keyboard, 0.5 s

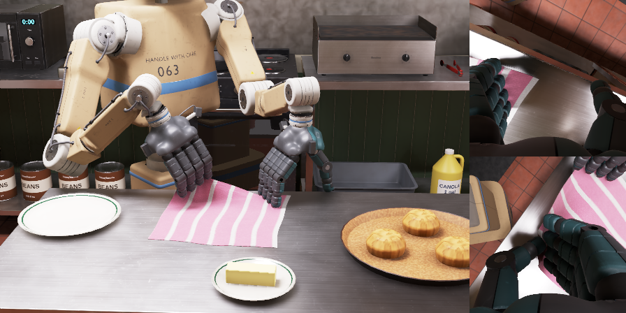R -118 632 1583, 41 91 6, 52 -17 -84, 0, tips 0 -17 180, 43 3 183, 14 3 183, -14 3 183, -43 3 183. L 164 668 1602, -1 100 0, 93 1 36, 149, tips 0 90 180, 43 -85 183, 14 -85 183, -14 -85 183, -43 -85 183. Camera 1592, 0 34 94, 100 1 0

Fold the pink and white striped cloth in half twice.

R> d6 w3 l1 L> x42 thumb 0 -15 0 index 0 17 1 middle 0 17 1 ring 0 18 1 little 0 17 1
